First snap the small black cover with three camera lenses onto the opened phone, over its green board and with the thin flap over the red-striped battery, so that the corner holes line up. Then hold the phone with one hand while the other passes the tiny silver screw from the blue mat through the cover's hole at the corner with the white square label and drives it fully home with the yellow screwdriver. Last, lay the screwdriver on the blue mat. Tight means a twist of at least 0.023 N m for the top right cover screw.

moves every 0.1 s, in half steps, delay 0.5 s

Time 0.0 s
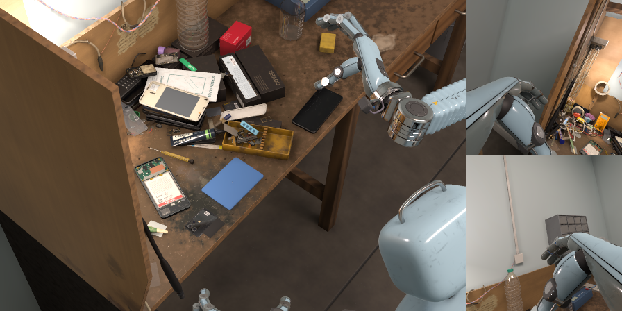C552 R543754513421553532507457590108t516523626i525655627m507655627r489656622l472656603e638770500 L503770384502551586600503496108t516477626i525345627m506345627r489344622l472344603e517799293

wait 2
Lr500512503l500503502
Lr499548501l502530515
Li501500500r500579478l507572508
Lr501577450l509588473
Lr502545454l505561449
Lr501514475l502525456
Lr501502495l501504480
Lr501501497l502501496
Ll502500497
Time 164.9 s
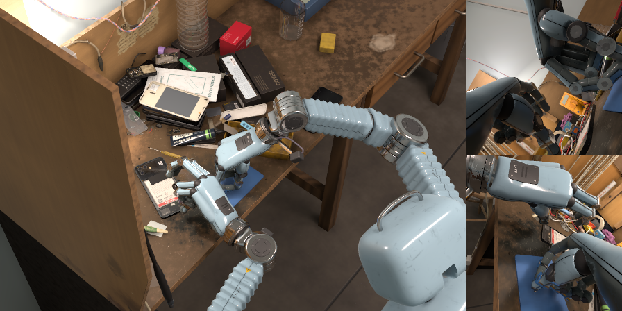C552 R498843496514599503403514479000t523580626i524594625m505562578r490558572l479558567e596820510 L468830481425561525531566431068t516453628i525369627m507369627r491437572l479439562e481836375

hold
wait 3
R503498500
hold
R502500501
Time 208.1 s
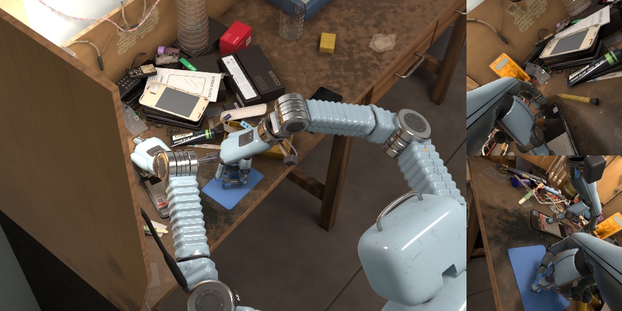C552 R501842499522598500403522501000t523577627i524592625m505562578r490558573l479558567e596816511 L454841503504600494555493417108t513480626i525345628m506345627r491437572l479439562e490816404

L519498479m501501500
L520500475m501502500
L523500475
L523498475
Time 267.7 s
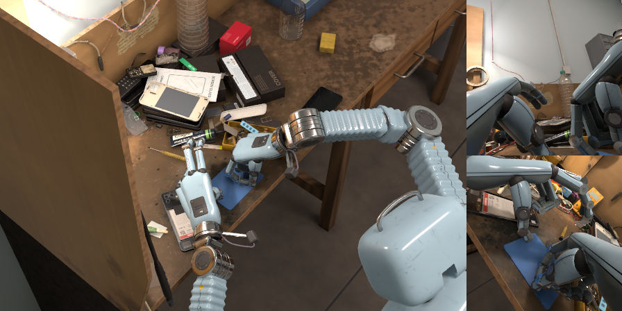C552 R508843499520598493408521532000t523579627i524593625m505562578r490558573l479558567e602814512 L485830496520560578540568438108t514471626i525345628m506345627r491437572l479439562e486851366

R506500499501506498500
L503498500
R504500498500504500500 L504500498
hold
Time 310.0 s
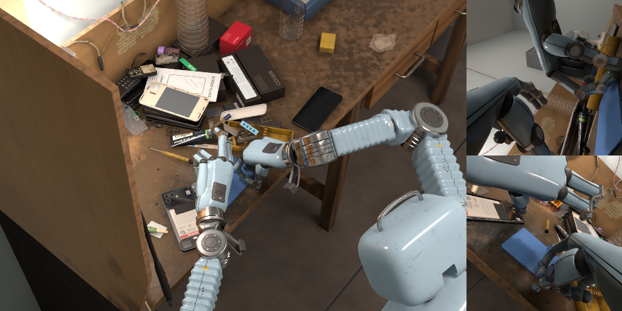C552 R511843498508599494417510555000t523577627i524592625m505562578r490558573l479558567e605812512 L482826498452557567468559426108t514471626i525345628m506345627r491437572l479439562e479827366

hold
R499500502
hold
hold
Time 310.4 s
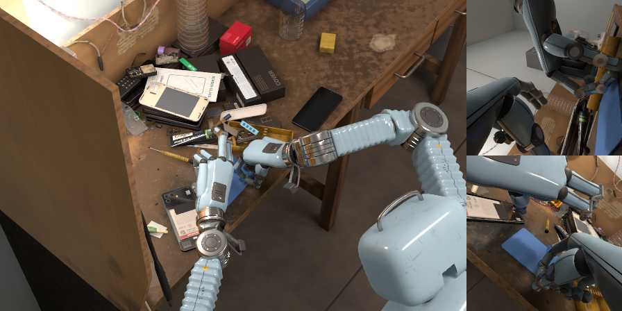C552 R511843498508599494417510555000t523578627i524592625m505562578r490558573l479558567e605812512 L482826498452557567468559426108t514471626i525345628m506345627r491437572l479439562e479827366

R501498498
R501496498503500503500
R503494497505500507500
R505494497509500515500t501500500
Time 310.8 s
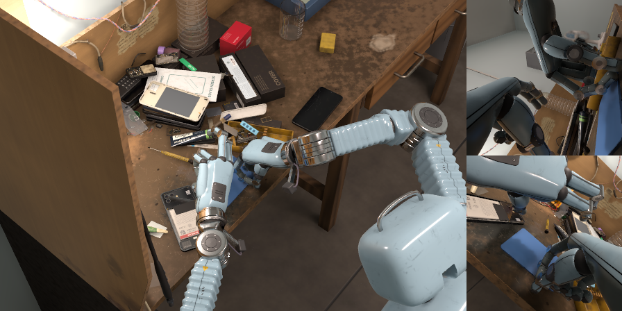C552 R510843499508599494417510555000t522577627i524592625m505562578r490558573l479558567e605812512 L482826498452557567468559426108t514471626i525345628m506345627r491437572l479439562e479827366

R508494496514500521500
R508496496515500523500t500501500
R505496497514500521500
R504498495508500512500
R501502498
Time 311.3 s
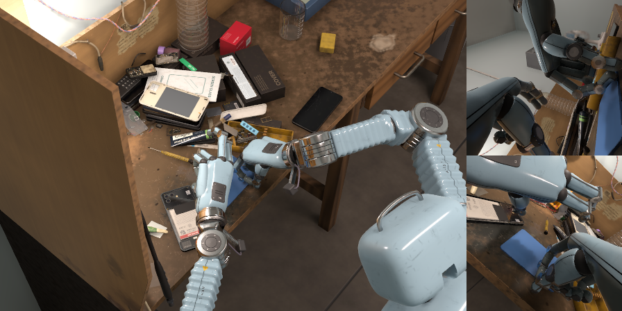C552 R510842498506600496417508555000t522577627i524592625m505562578r490558573l479558567e606812512 L482826498452557567468559426108t514471626i525345628m506345627r491437572l479439562e479827366

R500502500500500500500t500501500
hold
hold
R501500498
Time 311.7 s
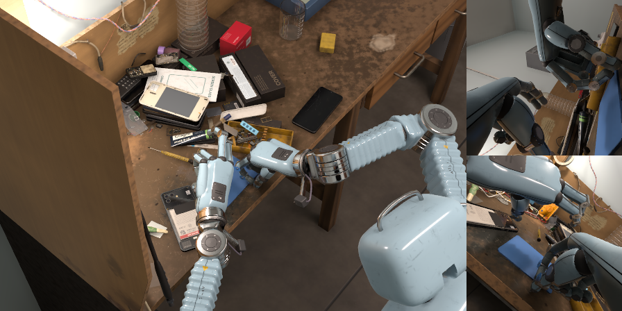C552 R511841498490599506417488555000t523578627i524592625m505562578r490558573l479558567e612815513 L482826498452557567468559426108t514471626i525345628m506345627r491437572l479439562e479827366

hold
R501500498
R503500497
hold
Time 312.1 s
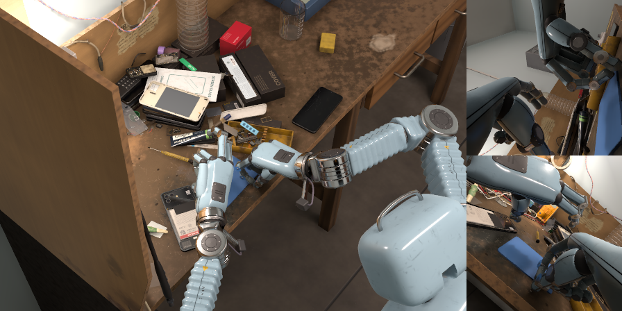C552 R511842498489599508418486555000t523578627i524592625m505562578r490558573l479558567e612815513 L482826498452557567468559426108t514471626i525345628m506345627r491437572l479439562e479827366

R501500498
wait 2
R497500500
R496500502
R496500502
R496498502
R496498502
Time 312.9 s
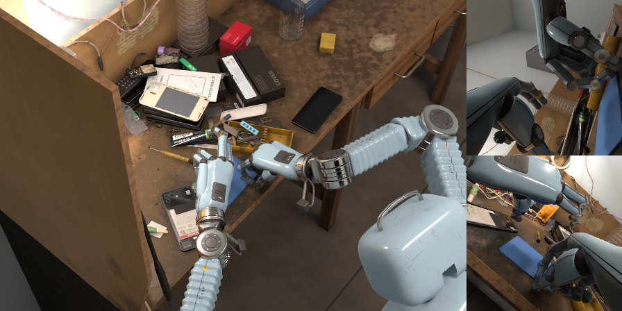C552 R511842498489599508418486555000t523578627i524592625m505562578r490558573l479558567e612815513 L482826498452557567468559426108t514471626i525345628m506345627r491437572l479439562e479827366

R497498503
R499498502
hold
hold
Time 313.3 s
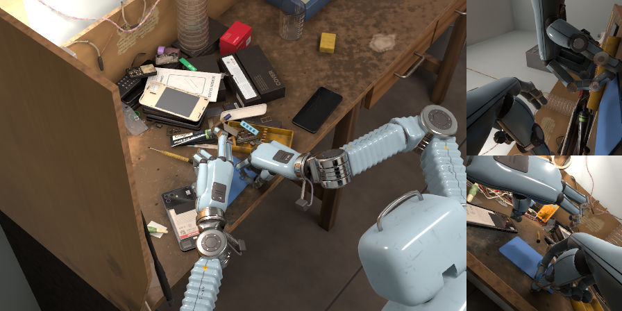C552 R511842498489599508418486555000t523578627i524592625m505562578r490558573l479558567e612815513 L482826498452557567468559426108t514471626i525345628m506345627r491437572l479439562e479827366

hold
hold
R500500500500502500500
R499500502
